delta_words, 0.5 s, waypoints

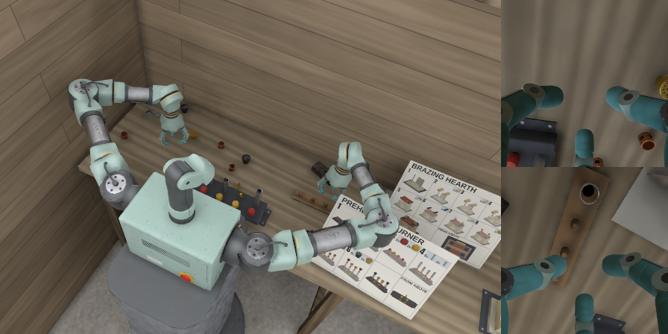R 432 1233 791, -1 100 0, -55 0 -84, 37, tips 0 -27 147, 23 13 146, -23 13 147. L -184 1242 1006, 0 100 0, -26 0 97, 44, tips 0 30 146, 26 -15 146, -26 -15 147. Base. Camera 2232, 8 81 58, 99 -10 0

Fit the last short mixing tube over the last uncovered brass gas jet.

R right 67 down 45 near 10 cw 2 tipright 1 open 1t500500500i500500500m500500500 L right 0 close 1t500500500i500500500m500500500 B500500500
